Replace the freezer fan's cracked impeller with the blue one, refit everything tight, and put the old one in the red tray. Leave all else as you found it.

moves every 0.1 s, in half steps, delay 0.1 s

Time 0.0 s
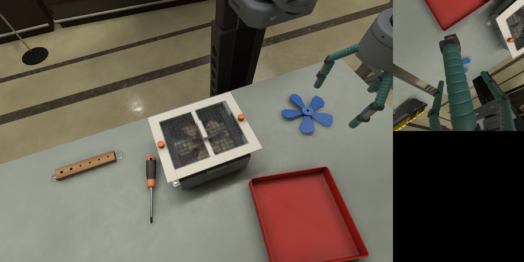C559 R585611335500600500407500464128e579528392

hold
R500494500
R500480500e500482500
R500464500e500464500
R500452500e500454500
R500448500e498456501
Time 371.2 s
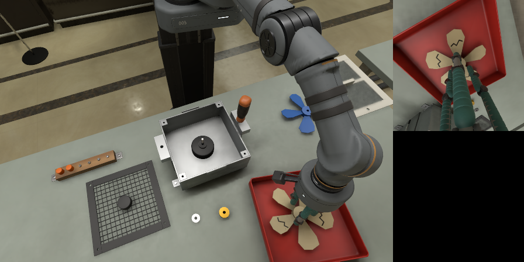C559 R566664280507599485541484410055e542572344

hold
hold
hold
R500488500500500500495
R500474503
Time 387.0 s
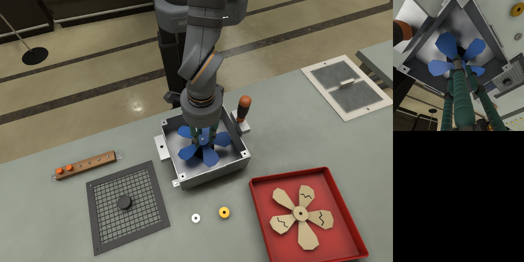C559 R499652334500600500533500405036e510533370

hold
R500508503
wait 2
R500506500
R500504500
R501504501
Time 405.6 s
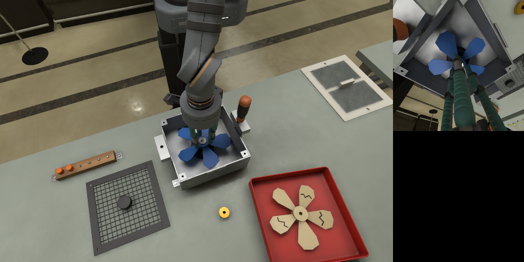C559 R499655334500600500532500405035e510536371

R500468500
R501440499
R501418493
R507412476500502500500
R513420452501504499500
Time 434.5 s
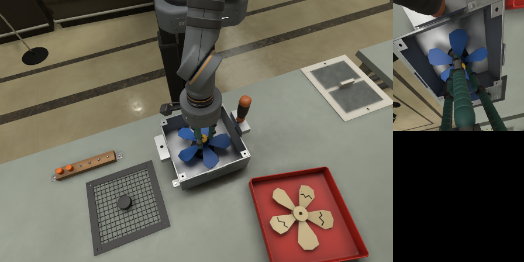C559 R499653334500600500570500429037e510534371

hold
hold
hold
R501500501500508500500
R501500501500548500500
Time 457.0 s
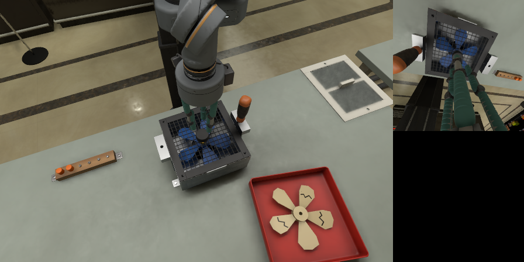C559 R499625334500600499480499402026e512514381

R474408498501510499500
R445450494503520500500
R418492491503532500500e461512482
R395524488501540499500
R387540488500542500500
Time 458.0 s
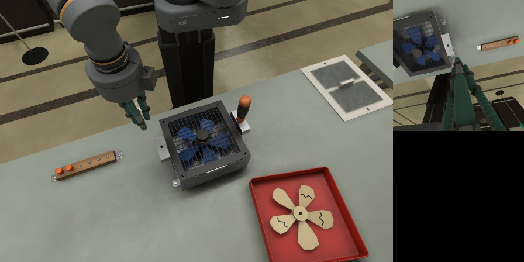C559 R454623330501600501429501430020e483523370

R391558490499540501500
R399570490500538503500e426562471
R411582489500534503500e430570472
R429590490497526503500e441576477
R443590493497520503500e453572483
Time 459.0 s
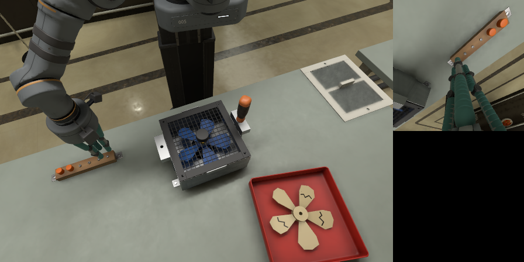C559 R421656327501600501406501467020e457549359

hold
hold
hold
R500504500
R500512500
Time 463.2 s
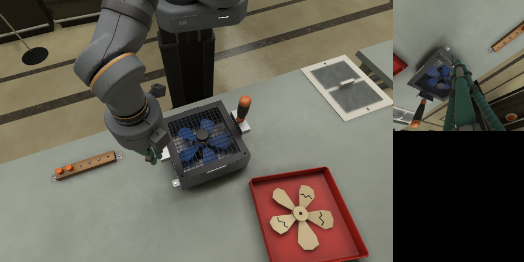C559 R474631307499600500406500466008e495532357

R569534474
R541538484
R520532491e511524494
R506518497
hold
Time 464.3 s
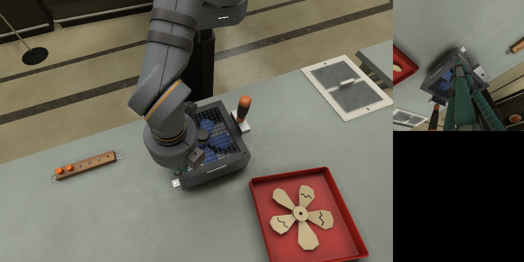C559 R484639303500600500406500466008e500538353

R500518500500502500500
R500520500
R500518500
R500510500
R500504500
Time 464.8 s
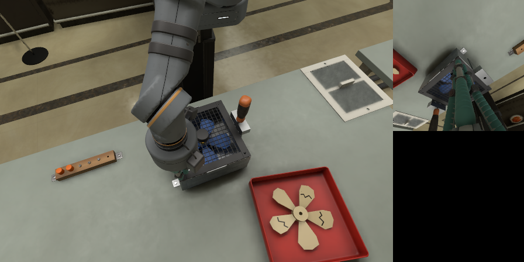C559 R484643303500600500406500467008e500540352

hold
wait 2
R501502499
R501506499
R500508500
R500508500
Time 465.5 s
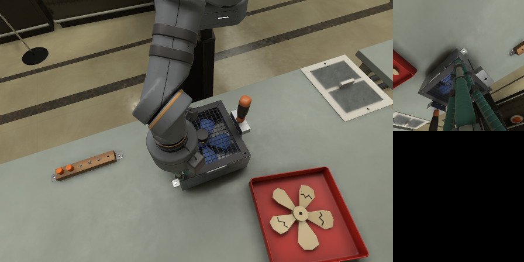C559 R484645303500600500406500467008e500541352

R500504500500498500500
hold
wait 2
R500502500
R500504500
R500504500
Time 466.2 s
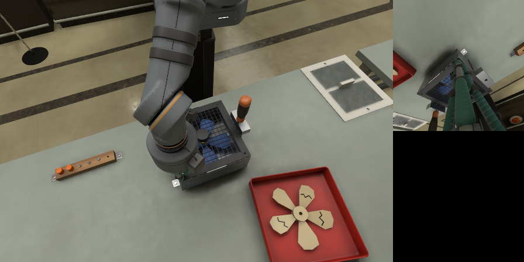C559 R484645303500600500406500466008e500541352

R500504500
hold
hold
hold
R500500500500500500512
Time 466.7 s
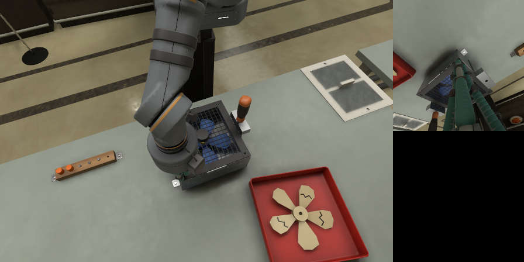C559 R484646303500600500406500466008e500542352

hold
hold
hold
hold
hold
R500486500
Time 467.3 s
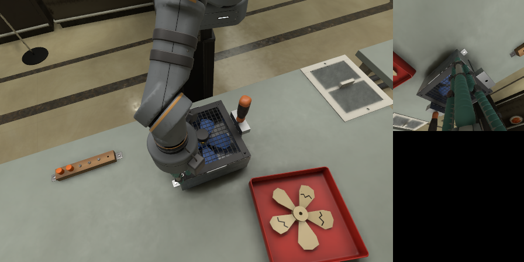C559 R484646303500600500406500466020e500542352

R499468501
R487446505
R469434509
R437444517
R409462526
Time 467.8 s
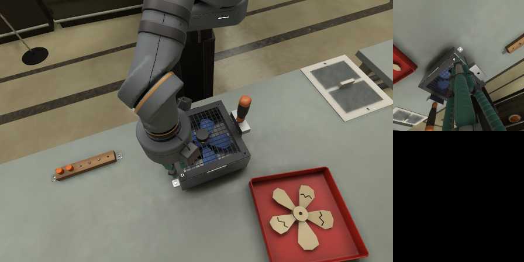C559 R478633305500600499406499466020e497534355

R390482534
R385496534e432502510
R383508535e429512507
R385518534
R388532534
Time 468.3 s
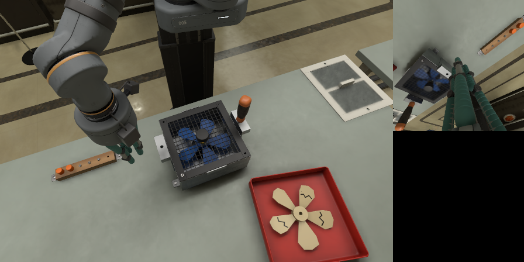C559 R448632314500600500406500466020e478534358

R392544532
R393552531
R399558531
R411566526
R427566521
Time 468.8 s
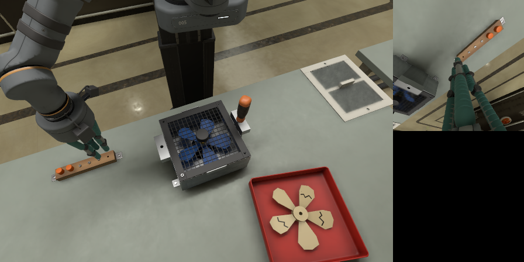C559 R421647323501600500406501466020e458544358

R452556512
R475540506499502501500
R493520502
hold
hold
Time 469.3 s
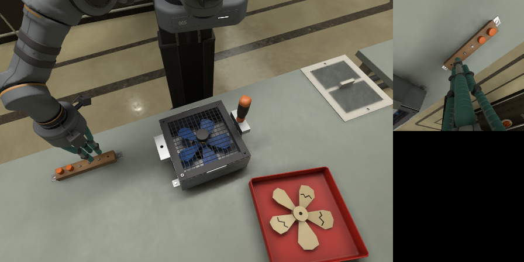C559 R414656325500600500406500467020e451550357

hold
R500500500
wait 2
R500506500e504512501
R500514500e500516500
R500524500
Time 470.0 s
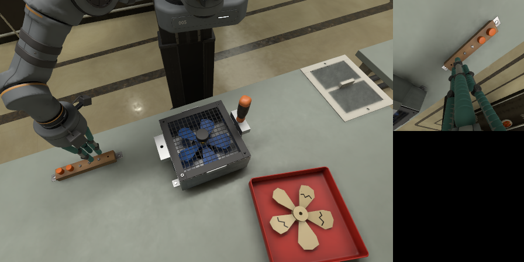C559 R414656325500600500406500467020e452552357

R500530500
R500528497
R500530500
R501522501
R500514500
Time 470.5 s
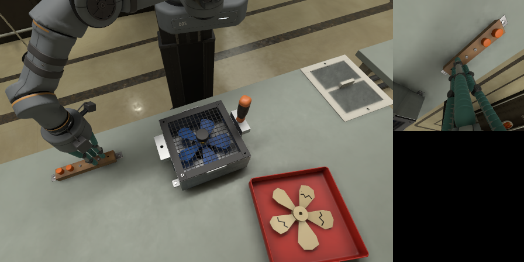C559 R414664325500600500406500467020e450557356

hold
hold
R500504500500498500490
R500504500500498500490
R500504500500500500490
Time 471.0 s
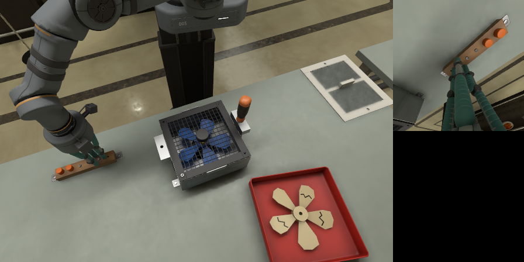C559 R414665325500600500406500466019e450557356

R500504500500500500489
hold
R500502500
hold
R500502500500500500497
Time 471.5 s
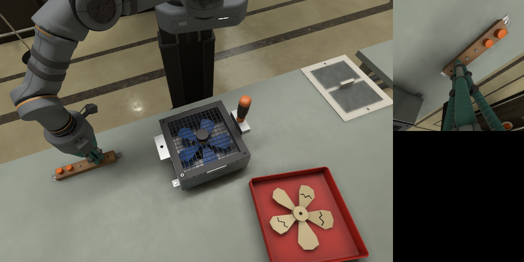C559 R414665325500600500406500466008e450557356

hold
hold
R500496500
R500488500
R500470500
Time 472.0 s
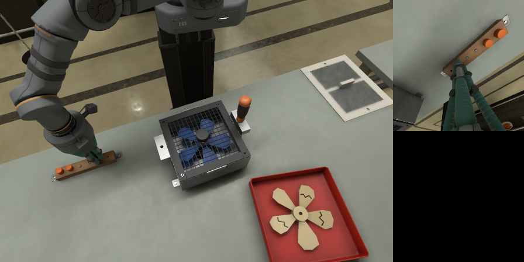C559 R414664325500600500406500466008e450556356

R504452501
R513428507
R527412512
R553410523
R574418532
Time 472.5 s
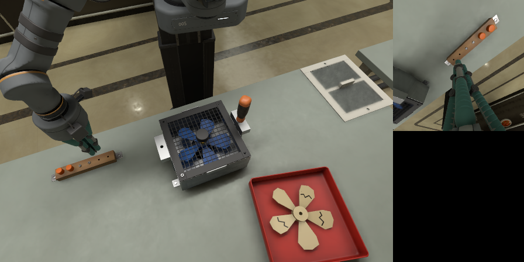C559 R420645327500600499406499466008e458541361

R591428540
R600436543
R606448546e587444548
R609460548e585452550
R613478550e580460549
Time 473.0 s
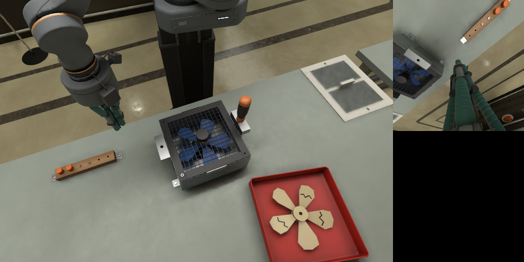C559 R446629339499600499406499466008e481523375

R611498548
R594524540
R571544532
R543548519
R520542508
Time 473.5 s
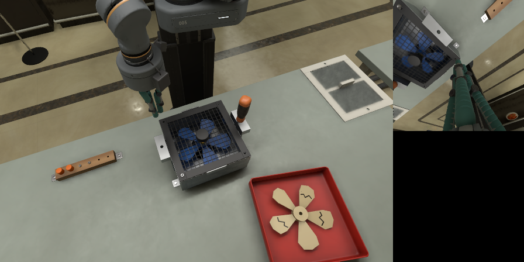C559 R468636348500600499406499466008e494520382

R506524503
R500508500501502499500
hold
R500500500500500500500
hold
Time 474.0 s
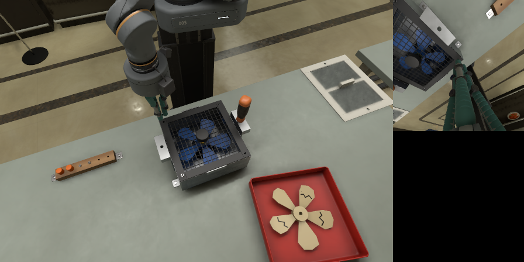C559 R468639348500600500406500467008e493522380

hold
hold
R500504500
R500510500
R500518500
R500520500
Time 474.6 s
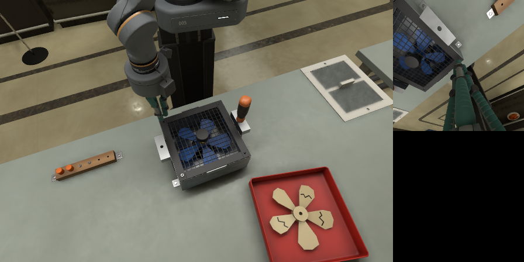C559 R469640348500600500406500467008e493523380

R500516500
R497510500
hold
R500502500
hold
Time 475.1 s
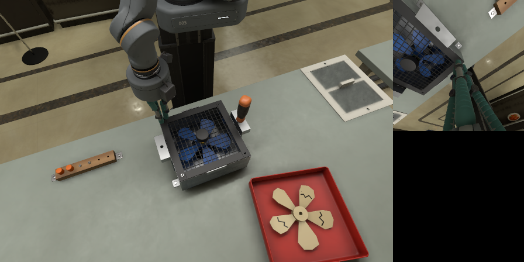C559 R468644348500600500406500467008e492525379

hold
R500502500
R500504500
R500506500
R500506500
R500504500
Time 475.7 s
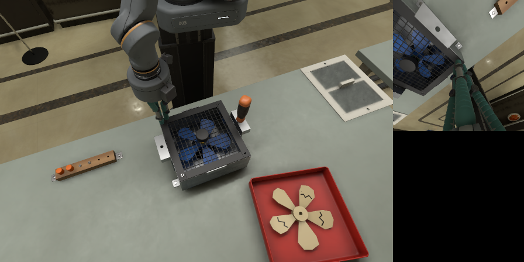C559 R468645348500600500406500467008e491525378

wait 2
R500502500
R500504500
R500504500
R500504500
hold
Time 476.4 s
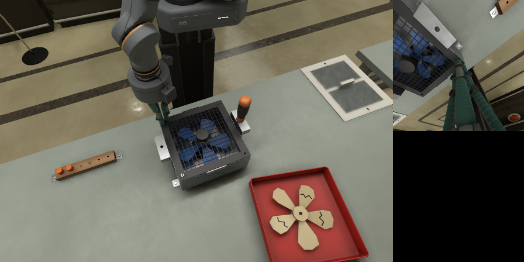C559 R468646348500600500406500467008e491526378

hold
hold
R500500500500500500512
hold
hold
hold
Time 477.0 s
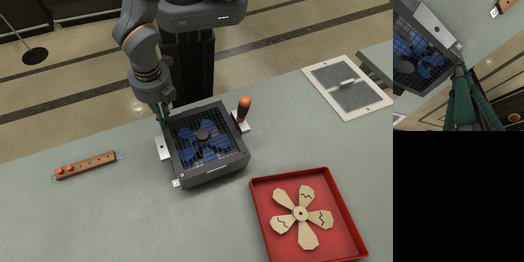C559 R468646348500600500406500467015e491526378

hold
hold
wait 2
R500488500
R499474499
R490454496
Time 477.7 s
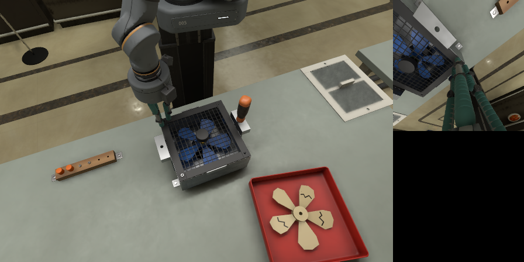C559 R468644348500600500406500467020e492524379

R474442489
R449448479
R426464468
R409484460e446522470
R399502456e436538463
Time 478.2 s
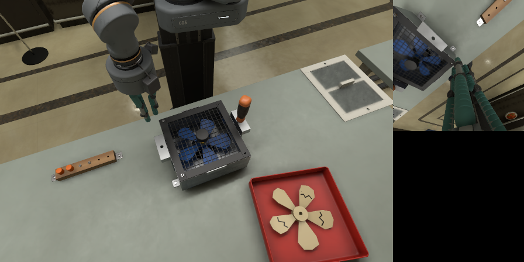C559 R456632343500600500406500467020e485523377

R397516457e428544459
R400526457e425546456
R403538457
R404546458
R406552460
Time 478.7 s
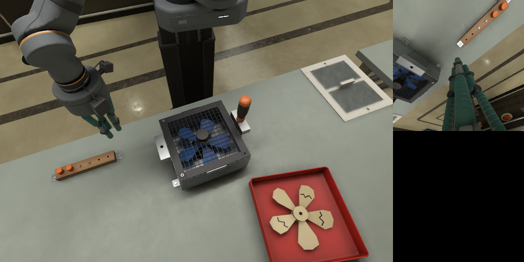C559 R429638332501600501406501467020e464536364

R410554461
R420556465
R434556470
R456546480
R477532489
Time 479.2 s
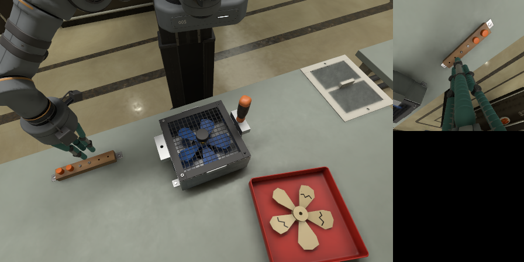C559 R408653323501600501406501467020e447552356

R493516493
R500506497497500503500
hold
hold
hold
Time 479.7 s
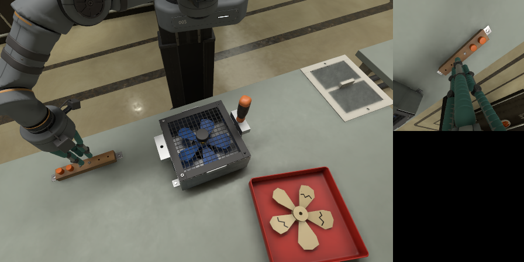C559 R406656322500600500406500467020e446554356

hold
R500506500
R500514500
R500524500
R500530500
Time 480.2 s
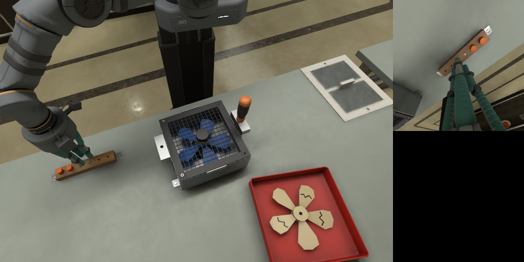C559 R406659322500600500406500467020e446556355

R500532500
R499528499
R500522500
R500514500
hold
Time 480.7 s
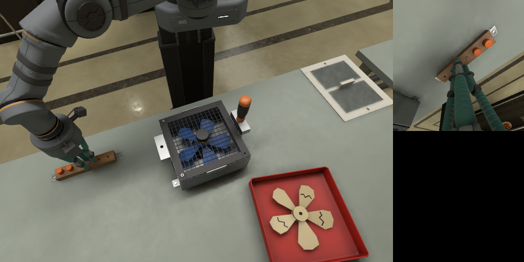C559 R406665322500600500406500467020e445560354

hold
R499504501500500500487
hold
hold
R499504501500500500500
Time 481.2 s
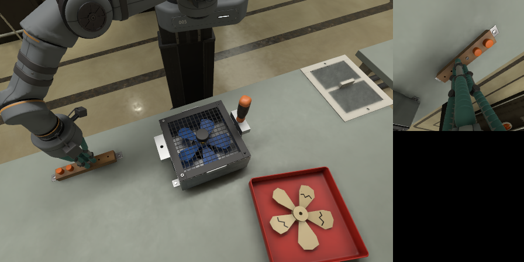C559 R406665322500600500406500467008e445560355

R500502500500500500496
hold
hold
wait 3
R500498500
R500490500
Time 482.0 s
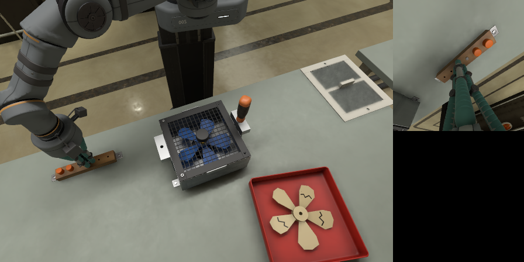C559 R406665322500600500406500467008e445560355

R500470500
R504450501
R514428505
R530414512e537438519
R556414523
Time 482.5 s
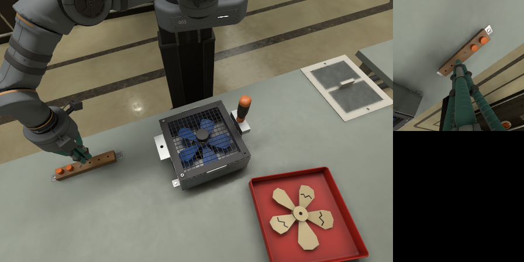C559 R408653323499600499406499467008e450549358

R583424532
R598436539
R606446543
R610450544
R610450544
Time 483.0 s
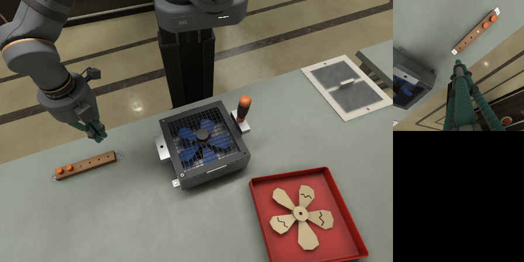C559 R432635332499600498406499467008e472529369

R610452544
R611456546
R613458544e585456556
R613460544e583464560
R614460546
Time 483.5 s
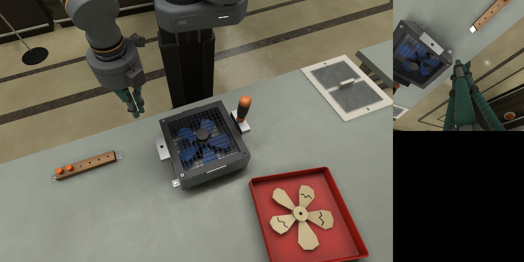C559 R461622344499600499406499467008e496515385

R613460547
R611462546
R613462544
R614462546
R613466544
